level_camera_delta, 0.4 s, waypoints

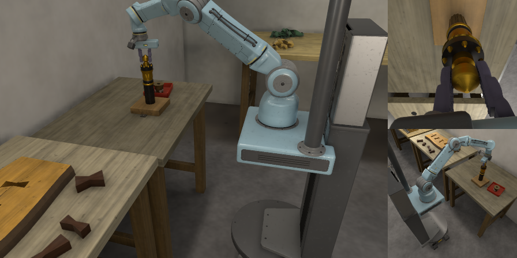R -246 390 1340, 0 100 0, 100 0 -6, 28. Base. Camera 1419, -1 49 87, 100 3 0

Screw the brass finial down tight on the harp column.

R508501512500609499472
